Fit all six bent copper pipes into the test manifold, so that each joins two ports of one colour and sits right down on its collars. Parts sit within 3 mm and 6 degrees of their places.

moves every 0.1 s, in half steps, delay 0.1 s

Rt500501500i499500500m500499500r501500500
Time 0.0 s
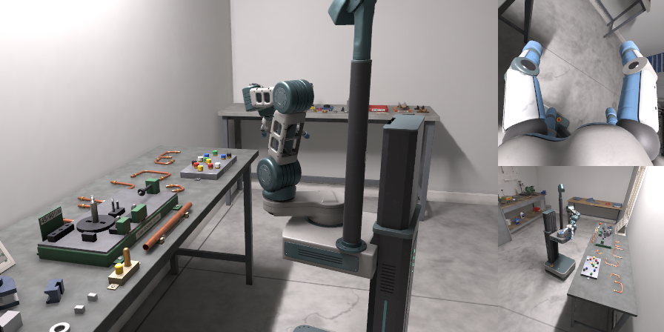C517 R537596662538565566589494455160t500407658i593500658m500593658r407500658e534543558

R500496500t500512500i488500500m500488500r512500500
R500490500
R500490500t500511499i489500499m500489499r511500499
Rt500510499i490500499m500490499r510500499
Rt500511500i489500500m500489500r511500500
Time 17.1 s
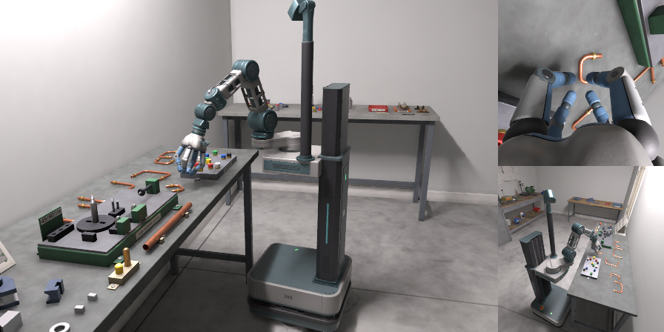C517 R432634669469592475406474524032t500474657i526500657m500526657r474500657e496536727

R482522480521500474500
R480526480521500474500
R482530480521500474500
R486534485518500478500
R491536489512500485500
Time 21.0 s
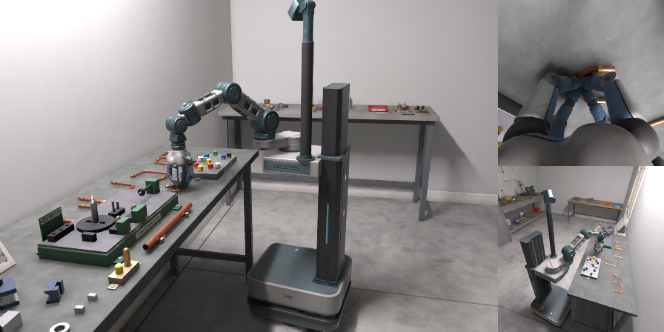C517 R427648663500600500402500522008t500487657i514500656m500514656r486500656e477558708

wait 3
R500490500
R500466500500498502500
R500438498498494504500
R500420498499486508500
R497416494502474516500
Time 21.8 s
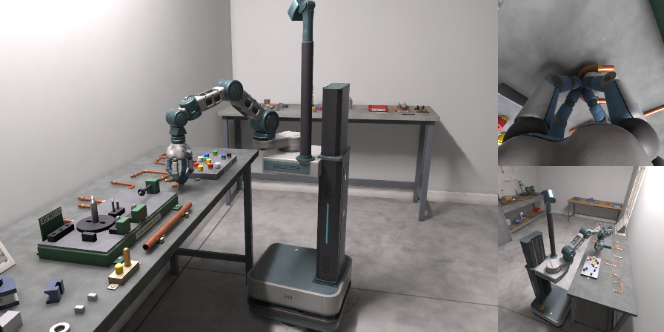C517 R426639663498600499402498519008t500487658i514500656m500514656r487500656e479555709

R497422492502462522500
R497436490503454528500
R495452490505452530500
R497466490509452529500
R497474490511454531500
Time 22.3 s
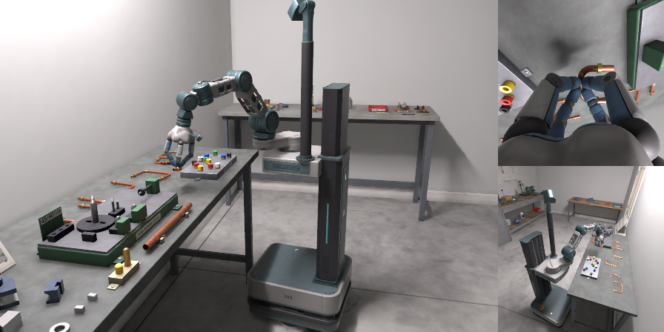C517 R425622660476597497405476480008t500487658i514500656m500514656r487500656e489545711

R497480490513454531500
R497484490517456530500
R497488490520456532500
R497492488520456532500
R497494490522460532500
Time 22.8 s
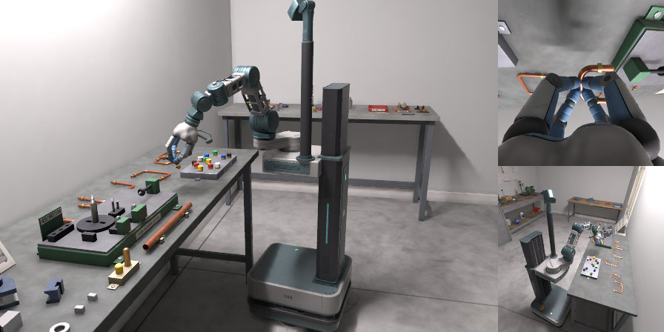C517 R423617658451587495432458440008t500487658i514500656m500514656r487500656e498541712

R497496490526462531500
R497498490528462531500
R497500490528462531500
R495502492530464533500
R495504490534468532500
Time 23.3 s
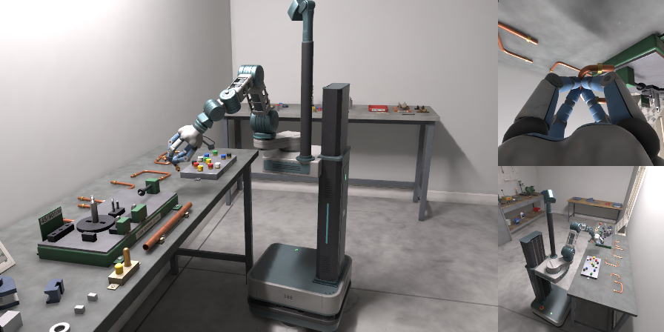C517 R421616655430571493472463412008t500487658i514500656m500514656r487500656e503540710

R495506489536470532500
R495508490536472532500
R495508492536474534500
R495510492538476534500
R495512490540478532500
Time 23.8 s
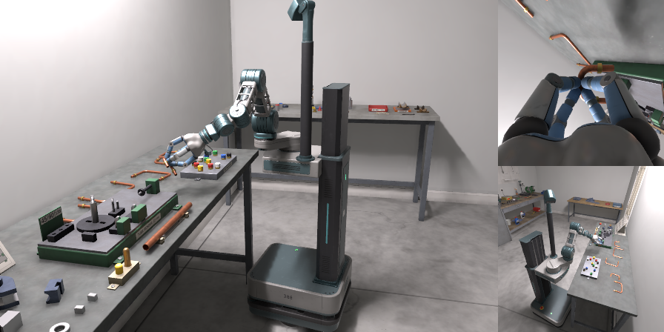C517 R419617652413549491505492400008t500487658i514500656m500514656r487500656e506544702

R493514491540480532500
R493516491542482534500
R493520491542484534500
R493524491544488533500
R491530491544490535500
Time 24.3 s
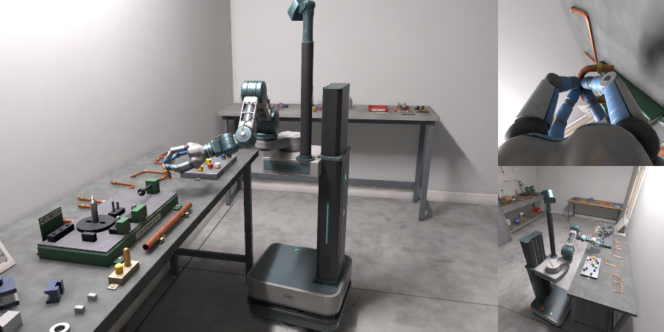C517 R417621650404525490518534408008t500487658i514500656m500514656r487500656e506555689

R491540491544492535500
R491548491542496532500
R493554495531498525500
R496558498520498516500
R498550500511500509500
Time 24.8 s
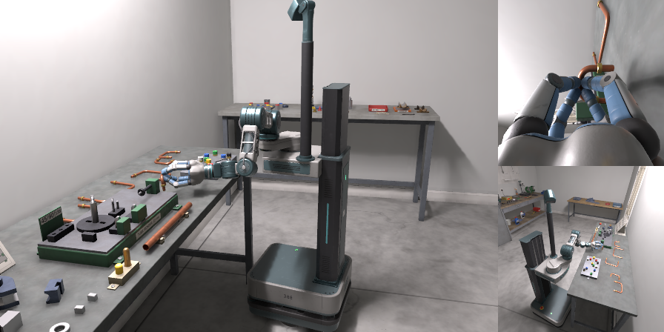C517 R414633647401501490508568428008t500487658i514500656m500514656r487500656e505580675

R500536500
R502518500
hold
hold
hold
R504504500t500508496i491500495m500492496r508500496
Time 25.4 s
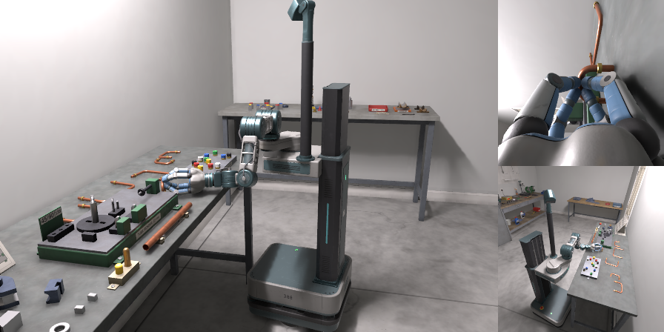C517 R414639647400499490506571429008t500487658i514500656m500514656r486500656e504590673

R508504501t500501500i501500500m500501500r501500500e507496489
R512504501t500498500i502500500m500502500r498500500e513488474
R512502501t500495500i504500500m500505500r496500500e515492470
R514502500t500487499i511500500m500511500r488500500e514492482
R510498503500500498500t500481499i517500501m500517501r481500501e509488493
